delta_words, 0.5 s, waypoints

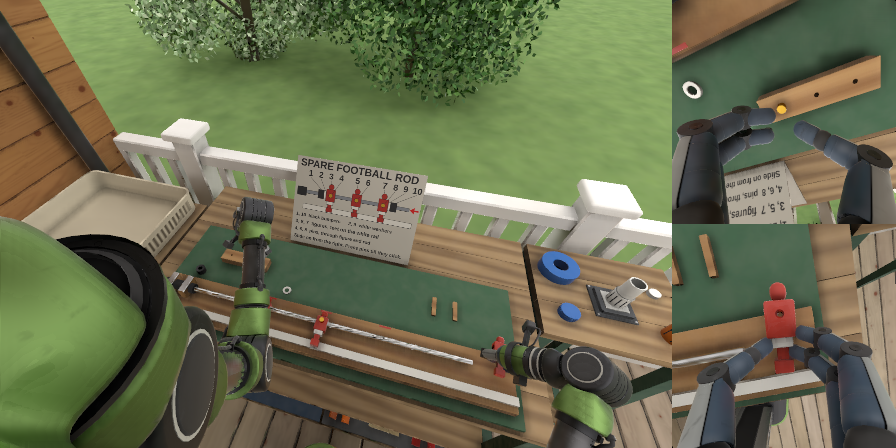R 396 749 250, 15 94 30, 93 -3 -37, 19, tips 0 -20 145, 12 20 146, -12 11 147. L -253 757 581, 0 100 0, -75 0 66, 18, tips 0 18 130, 12 -17 131, -12 -17 131. Base. Head 29 47. Camera 837, 0 73 68, 100 0 0

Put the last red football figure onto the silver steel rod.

R left 33 down 29 near 31 tipnear 1 ccw 6 close 15t500507498i500494498m500492497 L right 0 open 1t500500500i500500500m500500500 B500500500
